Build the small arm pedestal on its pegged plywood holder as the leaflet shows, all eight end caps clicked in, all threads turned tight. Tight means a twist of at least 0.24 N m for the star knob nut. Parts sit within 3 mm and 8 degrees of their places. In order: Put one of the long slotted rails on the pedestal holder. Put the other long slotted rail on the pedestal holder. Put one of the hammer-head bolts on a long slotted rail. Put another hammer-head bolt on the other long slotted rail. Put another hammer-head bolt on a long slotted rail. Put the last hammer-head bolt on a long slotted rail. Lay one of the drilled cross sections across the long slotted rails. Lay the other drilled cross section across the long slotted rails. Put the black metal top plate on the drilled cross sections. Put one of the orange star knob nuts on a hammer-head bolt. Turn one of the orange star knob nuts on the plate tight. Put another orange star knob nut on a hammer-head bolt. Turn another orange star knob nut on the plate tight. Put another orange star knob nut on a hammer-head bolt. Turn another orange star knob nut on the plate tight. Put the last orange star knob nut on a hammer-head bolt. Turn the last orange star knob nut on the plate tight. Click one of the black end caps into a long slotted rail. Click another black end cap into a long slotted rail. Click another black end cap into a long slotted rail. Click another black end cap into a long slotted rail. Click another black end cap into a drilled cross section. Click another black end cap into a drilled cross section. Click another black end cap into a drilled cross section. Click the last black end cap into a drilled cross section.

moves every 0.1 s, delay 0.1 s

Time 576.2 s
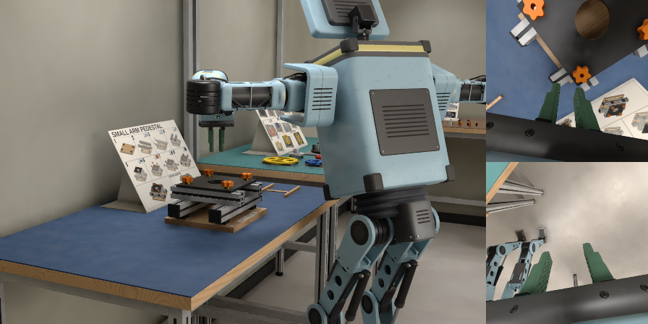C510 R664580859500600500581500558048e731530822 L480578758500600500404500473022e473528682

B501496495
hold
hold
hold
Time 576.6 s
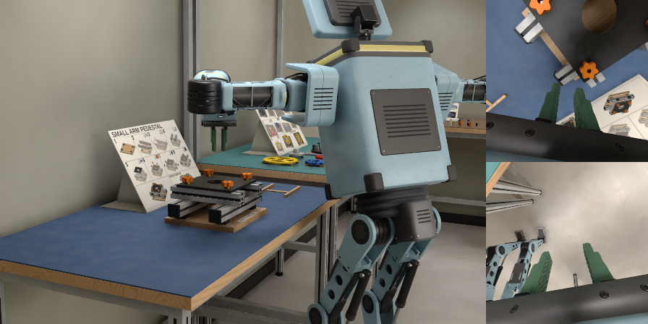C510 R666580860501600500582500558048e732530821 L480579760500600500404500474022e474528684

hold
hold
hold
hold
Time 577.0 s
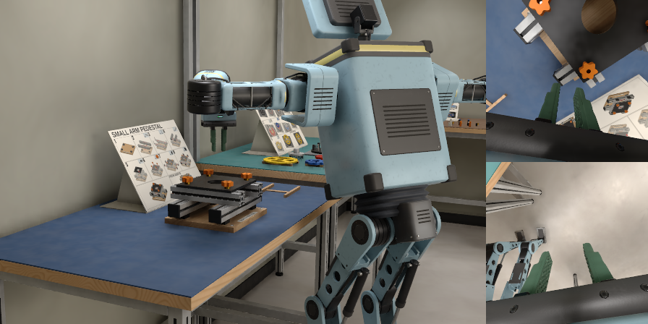C510 R666580859501600500582500558048e732530821 L480578760500600500404500474022e474528684

L498504516504497501526
L496508534508492503500
L494510549513488505500
L492510558517485507500
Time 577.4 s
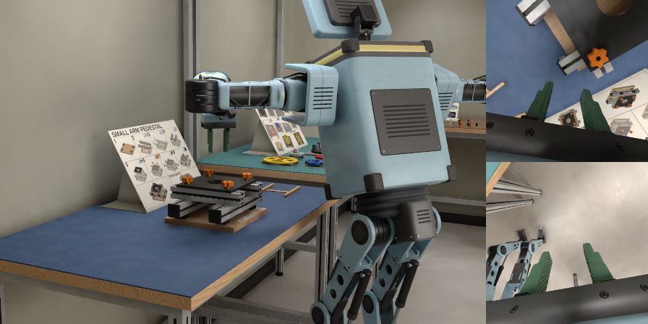C510 R666580859501600500582500558048e732530821 L478582777493599514408499461048e470528691

L492511560517485507500
L492511560515486508500
L492512559513487508500e490503547
L492513559512488508500e492503548
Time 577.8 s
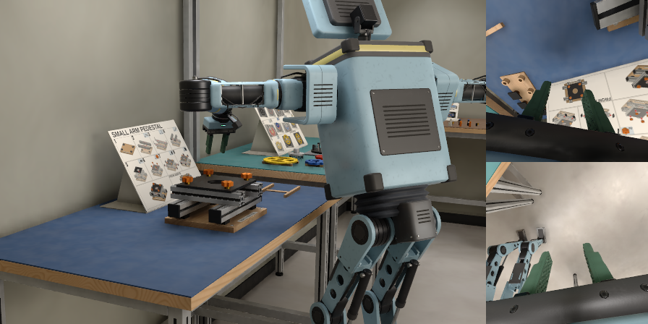C510 R666580859501600500582500558048e732530821 L475587800479593529417499444048e465529710

L491513559512489508500e496506551
L491515558511490508500
L491515557510490508500
L492517557509490508500
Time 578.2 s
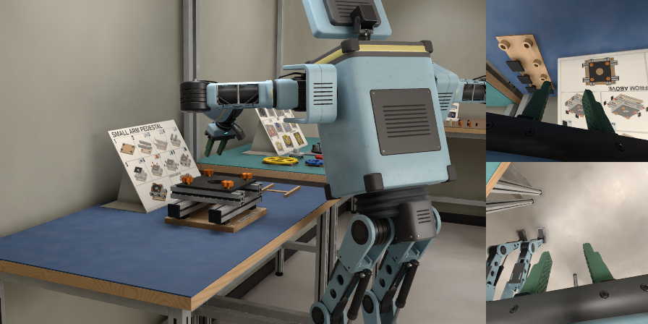C510 R666580859501600500582500558048e732530821 L471594828462583539429500430048e465533733

L492517557508491509500e513515555
L491518556508491509500e517515555
L491519555508490509500e522518553
L492521554508490510500e528521553
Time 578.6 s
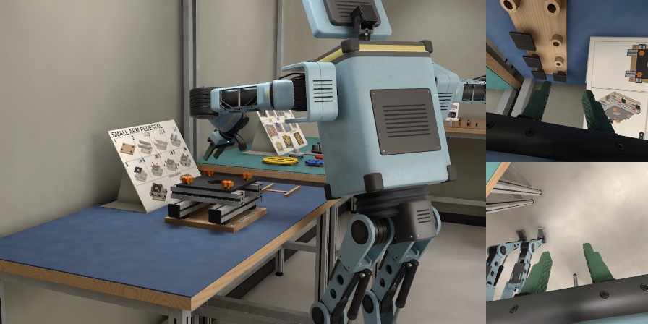C510 R666580859501600500582500558048e732530821 L468602849448575541438500422048e472540757

L492520553507491510500e534521551
L493522549506492509500e539522548
L494520542505494507500e538520541
L496517533503496504500e535516532
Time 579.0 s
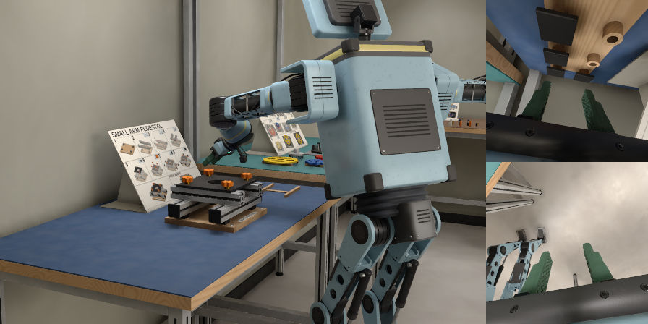C510 R666580859501600500582500558048e732530821 L465612873433563540449500414048e489549778

L497510518502498502500
L499502507
hold
L500500500
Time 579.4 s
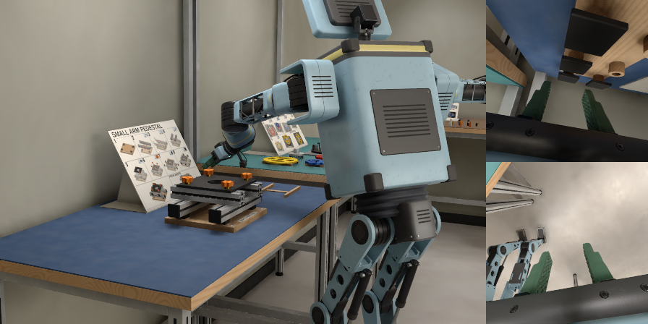C510 R666580859501600500582500558048e732530821 L464613876432562540450501414048e494552782

hold
hold
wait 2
L501509498
L503517496499500501500
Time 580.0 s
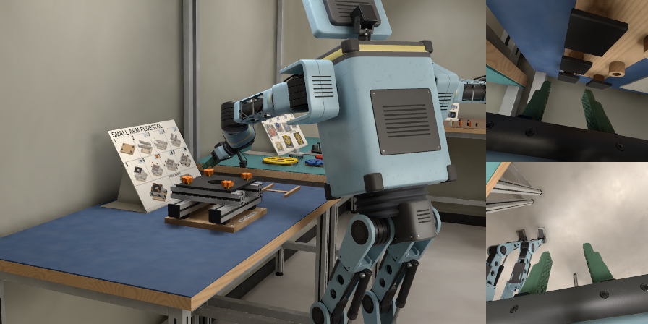C510 R666580859501600500582500558048e732530821 L464614876432562540449501414048e495553782

L503517496
L501512498
L500508499
hold
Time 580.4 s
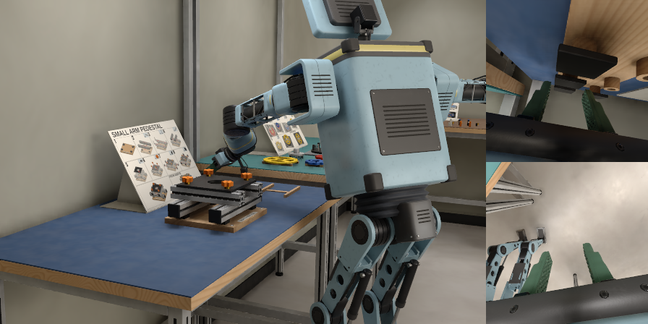C510 R666580859501600500582500558048e732530821 L465621874432561539449499414048e497556782

hold
L500499501500500500460
L500500500500500500460
L500500500500500500460
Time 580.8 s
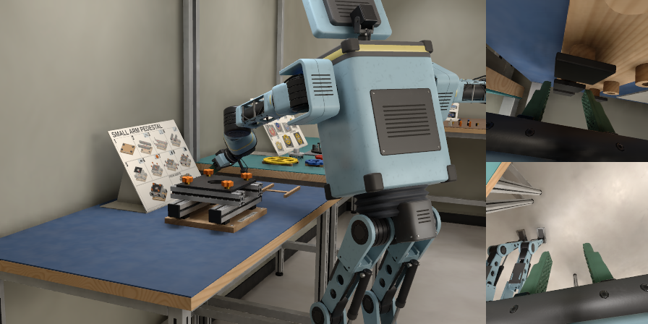C510 R666580859501600500582500558048e732530821 L465621874432561540449499414039e497556782

L500500500500500500490
L500500500500500500490
L500500500500500500490
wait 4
L500496500
L500491500
L500486500
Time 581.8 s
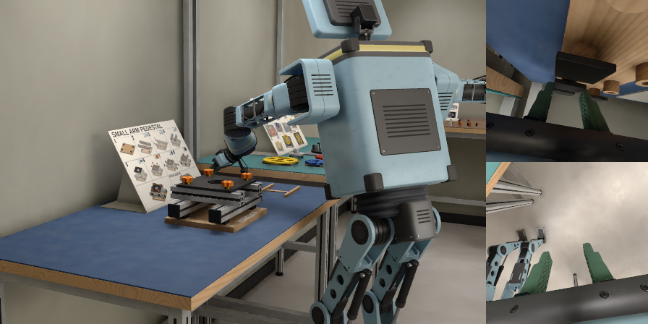C510 R666580859501600500582500558048e732530821 L465619874432561540449499414039e496555782

L500483499499500498500
L499476492496499492500e483480493
L499469483492498485500e476472487
L498469467486498477500
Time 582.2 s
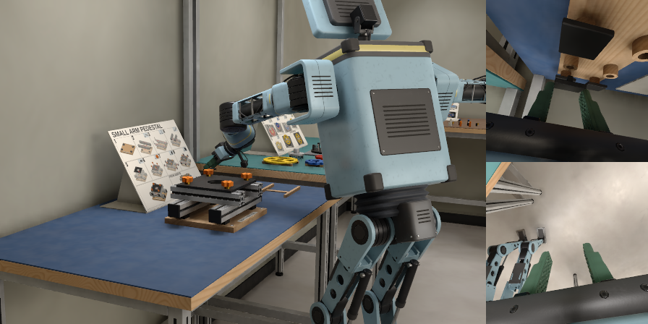C510 R666580860501600500582500558048e732530821 L465610872437568536450500413039e488547778

L498474454483498471500
L497479446484499471500
L496483443486499474500
L495487441488498478500e477490461
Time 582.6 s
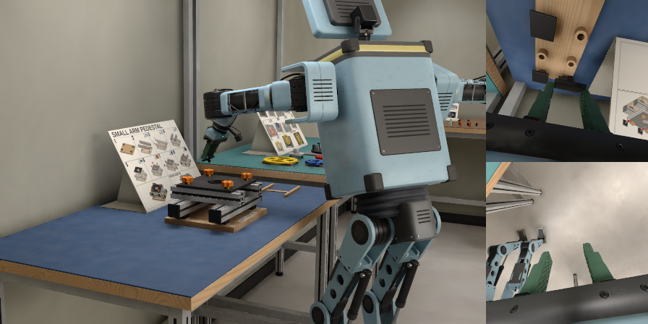C510 R666580859501600500582500558048e732530821 L464599852469593517452500412039e476540764

L494490440490498482500e479491459
L494493440491499484500
L493496440491499484500
L493498439491498484500
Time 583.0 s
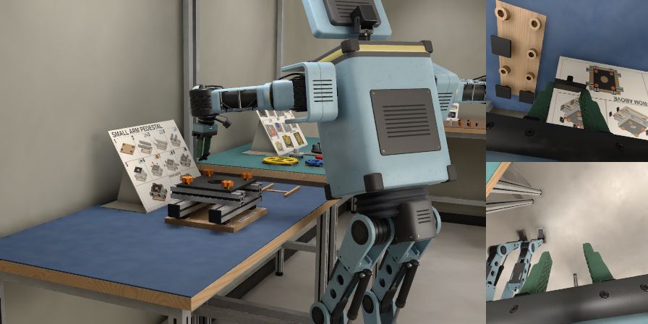C510 R666580859501600500582500558048e732530821 L462595826494600503453500412039e468537745

L493499440492498484500
L493501439491499483500
L494503439490499482500
L494505439490499481500e498498468
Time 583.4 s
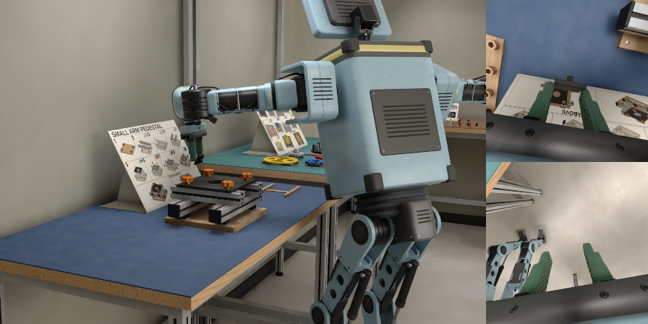C510 R666580859501600500582500558048e732530821 L458595796522597489455500410039e465537728

L494507439490499480500
L494509441490498480500
L494512444491498482500
L495514454493499487500
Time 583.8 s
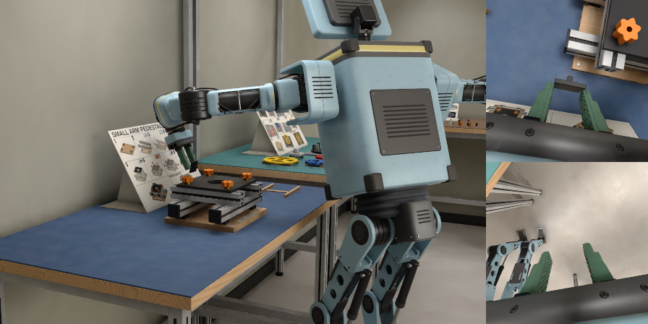C510 R666580859501600500582500558048e732530821 L456599771549584477457500409039e465538717

L496514466495500492500
L497509482498500496500
L499503494
hold
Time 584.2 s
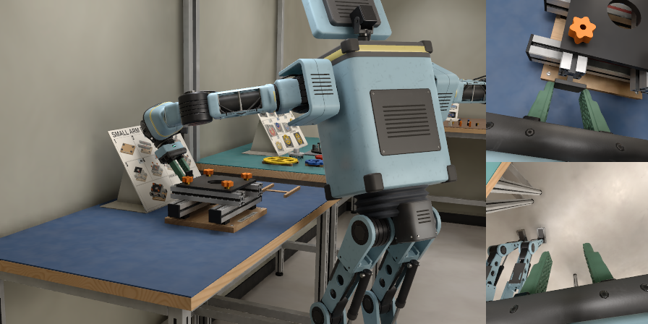C510 R666580859501600500582500558048e732530821 L454603761556579474458500409039e465539714

L500500500
L500501500
L502509499
L504515498499500500500
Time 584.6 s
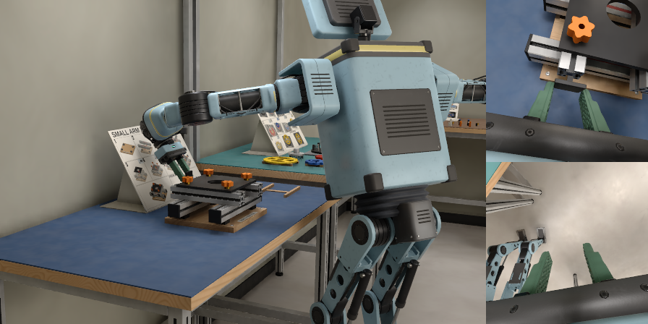C510 R666580859501600500582500558048e732530821 L455605761556579474458500409039e465540714

L505511498
L505504498
L506500497
L506500497
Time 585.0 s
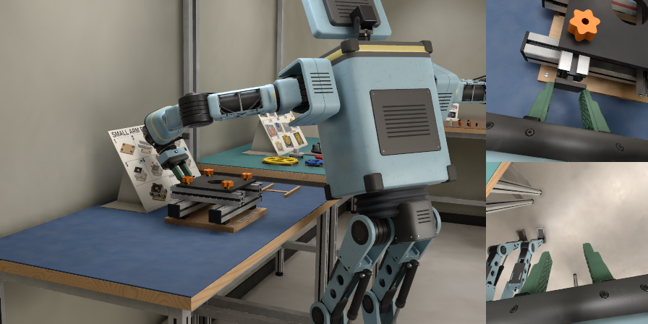C510 R666580859501600500582500558048e732530821 L457607760556579474458499409039e466540712

hold
hold
L500500500
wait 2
L503500499
L505500497
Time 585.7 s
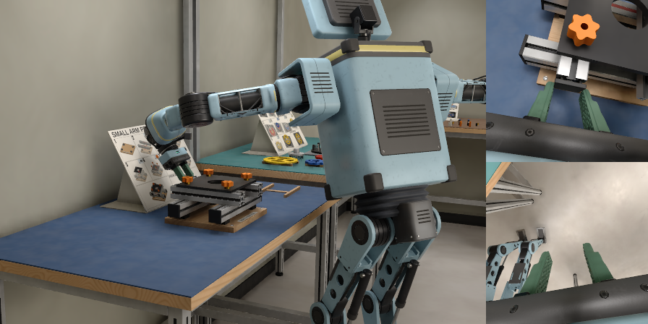C510 R666580859501600500582500558048e732530821 L458607759556579474458499409039e466540711

L505500497
L505501497
L509503496
L512504495
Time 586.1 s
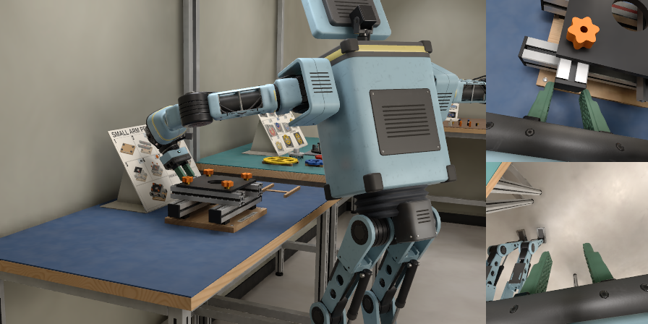C510 R665580860501600500582500558048e732530821 L459607759555579474458500409039e466539710

L512504494
L511504495
L507503497
L503501499
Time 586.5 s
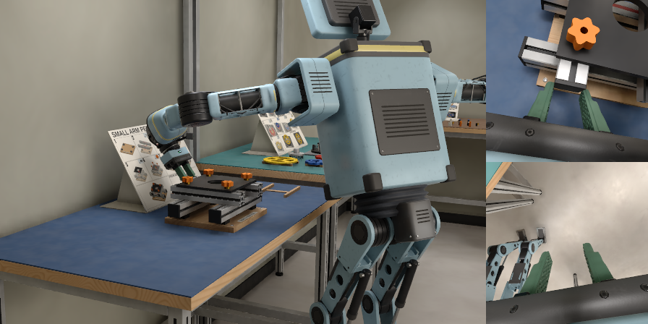C510 R665580860501600500582500558048e732530821 L459607759555580474458500409039e466539709

L499499500
L495498502
hold
hold
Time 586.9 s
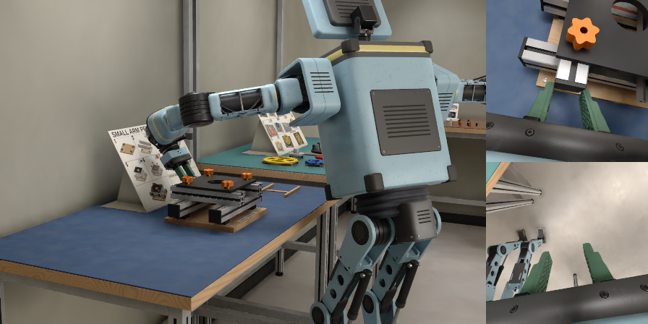C510 R666580859501600500582500558048e732530821 L459607759556579474458499409039e466540711

hold
L498499500
L500500499500500500510
L500500499500500500509
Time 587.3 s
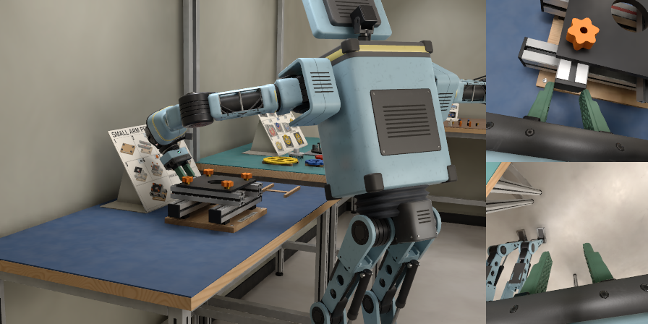C510 R666580859501600500582500558048e732530821 L459607759556579474458500409048e466540710

hold
hold
L500499501
L496494502
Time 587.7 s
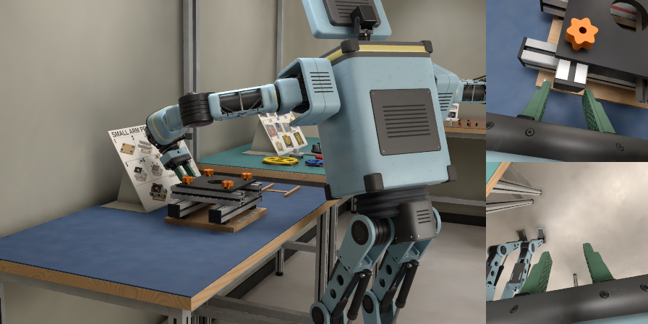C510 R666580859501600500582500558048e732530821 L459607759556579474458500409048e466540710

L494487505500500502500
L496481513505501510500
L500478522509502520500
L508478534513502528500
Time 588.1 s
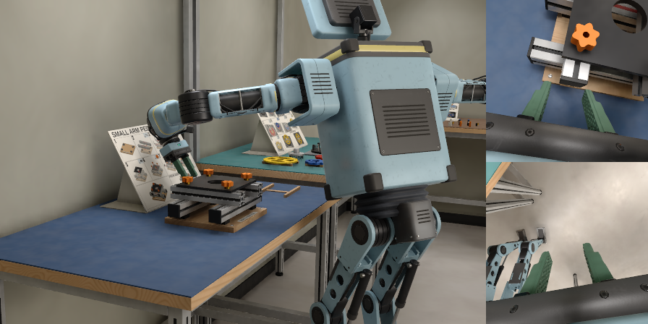C510 R665580859501600500582500558048e732530821 L457600764542588479457499410048e466536707

L514478546516502531500e501487491
L516479553516502531500e498490507
L516482558515502529500e496498520
L514486560514502527500e495504533
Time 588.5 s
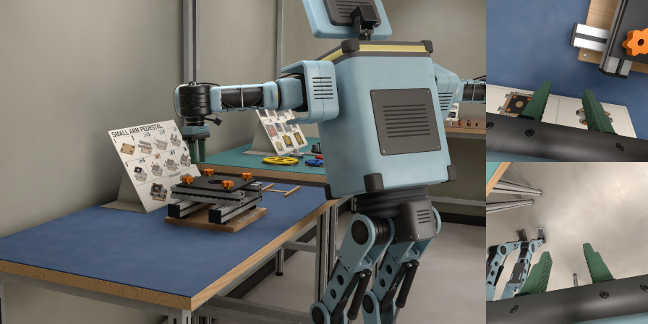C510 R666580859501600500582500558048e732530821 L464591787496600500454499411048e465533710

L511488562514501526500
L507492563514501525500
L504495564514502524500
L498500565513502524500
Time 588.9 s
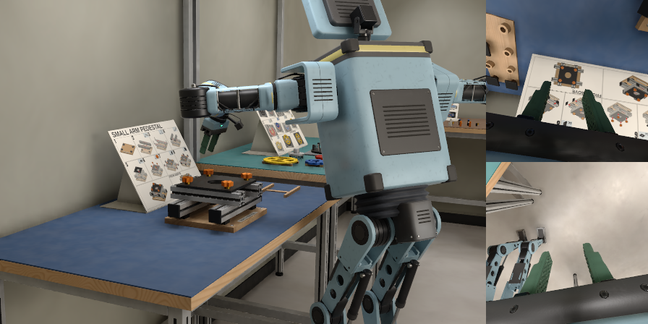C510 R666580859501600500582500558048e732530821 L468586819456587524452500412048e465537730

L493504564513502524500e511513551
L488510563513502523500e514514547
L483515560512501521500e517517543
L478523555509501517500e519520540
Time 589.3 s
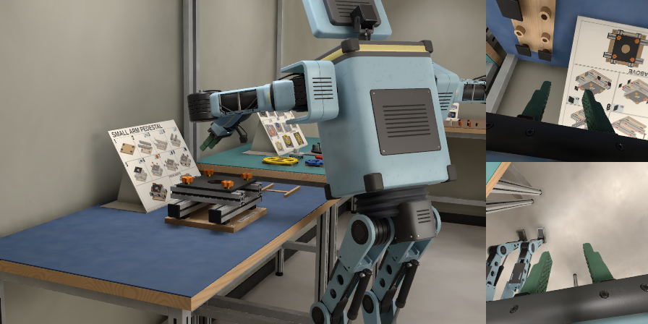C510 R666580859501600500582500558048e732530821 L463590843434565537451500413048e471543752

L474527550507501514500e520520536
L470533542504501508500e522520532
L468536535502500503500e523518529
L468535527
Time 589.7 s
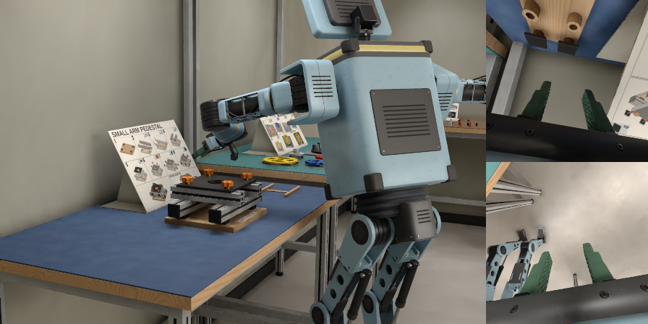C510 R666580859501600500582500558048e732530821 L451602863427553542450500413048e481551767

L472535519
L480521510
L491509501
hold
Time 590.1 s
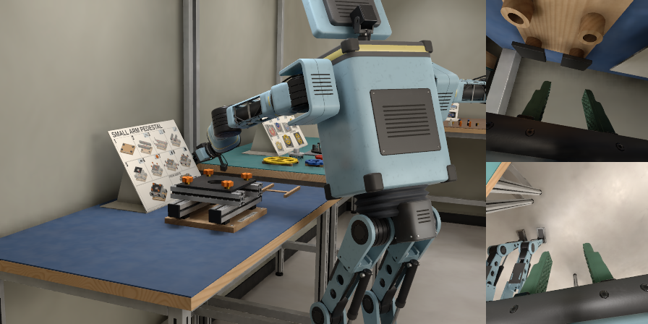C510 R666580859501600500582500558048e732530821 L444612869427553542450500413048e487556773

L498502498
hold
hold
L499509500
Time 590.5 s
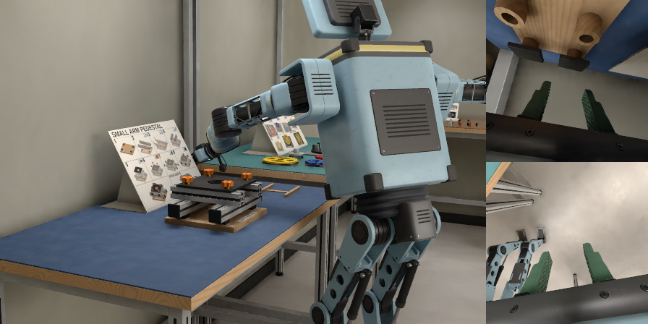C510 R666580859501600500582500558048e732530821 L443612868427553542450500413048e487556773

L499519500499501500500
L500521501
L499516500
L500509500
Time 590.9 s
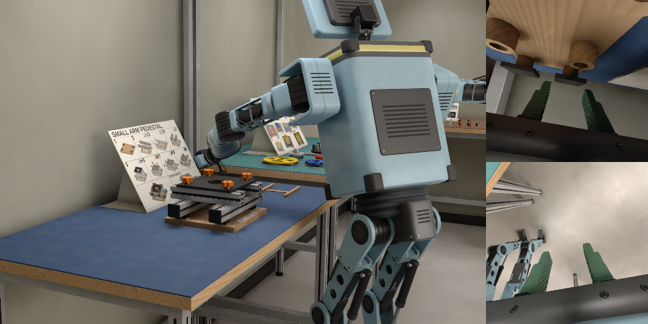C510 R666580859501600500582500558048e732530821 L443620869427553542449499414048e491560775

hold
hold
L500501500500500500460
L500501500500500500460
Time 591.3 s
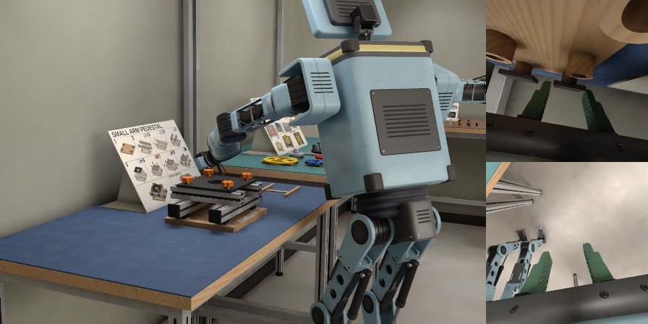C510 R666580859501600500582500558048e732530821 L443621869427553542449499414045e492560775

L501500500500500500460
L500500500500500500490
L499500500500500500490
L500500500500500500490
